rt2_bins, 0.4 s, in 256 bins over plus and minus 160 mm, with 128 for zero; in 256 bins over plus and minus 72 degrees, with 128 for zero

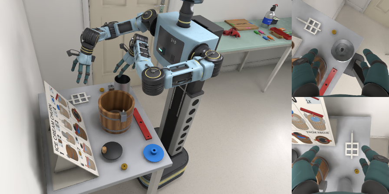R 521 -201 230, 36 3 -93, -10 -99 -7, 101, tips 19 -59 131, 19 59 131, -19 59 131, -19 -59 131. L 266 -167 224, 15 -34 -93, -93 -36 -2, 108, tips 19 62 131, 19 -62 131, -19 -62 131, -19 62 131. Base. Camera 797 737 952, -47 -59 -66, -84 53 12

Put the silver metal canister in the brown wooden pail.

0 128 128 128 128 128 128 24 128 128 128 128 128 128 128 128 128 128 128 128 127 124 113 128 128 127 7 128 128 128 128 128 128 128 128 128 128 128 128 128 128 128
